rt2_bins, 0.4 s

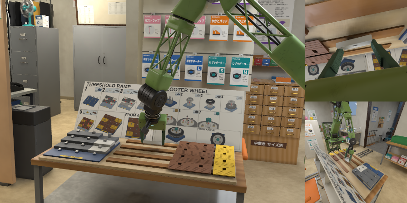R 787 -143 60, 7 -43 -90, 99 11 2, 78. Base. Camera 491 1097 478, 23 -95 -19, -97 -24 3

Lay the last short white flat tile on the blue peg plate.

0 141 137 132 170 132 125 87 128 128 128
